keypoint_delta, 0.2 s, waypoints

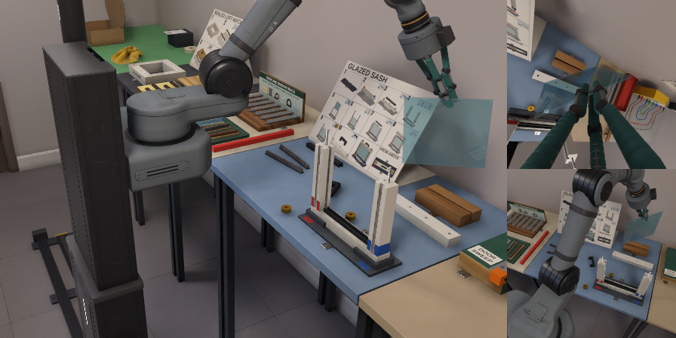R 480 438 1237, 50 87 -7, 86 -48 19, 10. Base. Camera 769, 1 45 89, 100 -1 0

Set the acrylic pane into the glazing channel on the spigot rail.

R477475481514493524492503531 B500500500
